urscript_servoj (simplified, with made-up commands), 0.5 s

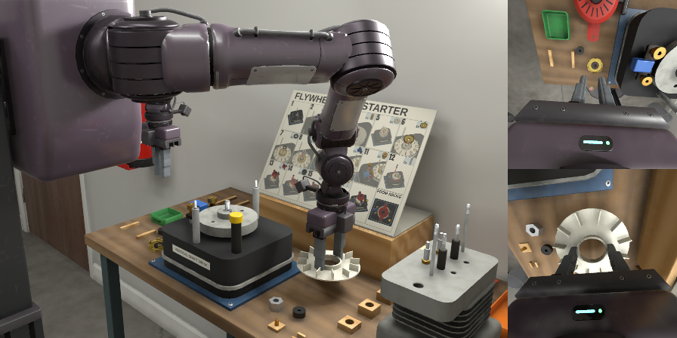R joints 92 38 -126 87 -55 3 50, 496 -239 79, -1 0 -100, 100 -1 -1, 55. L joints 109 52 -123 120 -69 1 -25, 400 217 198, 0 0 -100, -1 -100 0, 20. Torso joints 810. Base. Camera -332 -818 598, 68 66 -30, 70 -72 0
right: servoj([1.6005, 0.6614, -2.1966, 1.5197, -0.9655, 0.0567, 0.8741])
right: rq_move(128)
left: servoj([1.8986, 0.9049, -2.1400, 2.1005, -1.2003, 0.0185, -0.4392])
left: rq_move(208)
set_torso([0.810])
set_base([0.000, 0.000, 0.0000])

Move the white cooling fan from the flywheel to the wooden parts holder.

right: servoj([1.4655, 0.5986, -2.2055, 1.3876, -0.8692, 0.0328, 0.8367])
right: rq_move(148)
left: servoj([1.8963, 0.9078, -2.1352, 2.1015, -1.2038, 0.0181, -0.4401])
left: rq_move(207)
set_base([0.000, 0.000, -0.0003])
